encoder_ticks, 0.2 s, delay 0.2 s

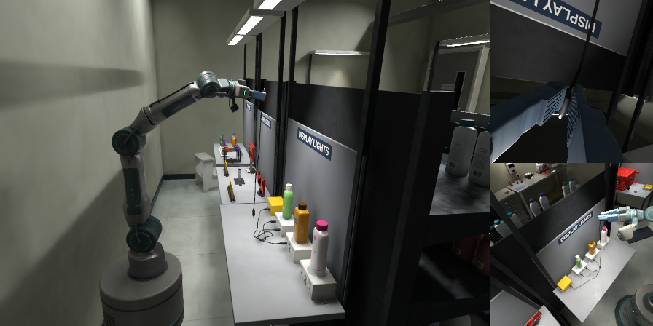R joints 47 -9 70 41 49 -32, 458 -277 695, 94 -28 -19, 30 95 7, 9. Torso joints 55. Base. Camera -543 -1043 776, 73 62 -29, 65 -76 2
2582,1942,2850,2511,2609,1687,9,55,0,0,2048

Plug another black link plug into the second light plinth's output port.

2582,1942,2850,2511,2609,1687,0,55,0,0,2048
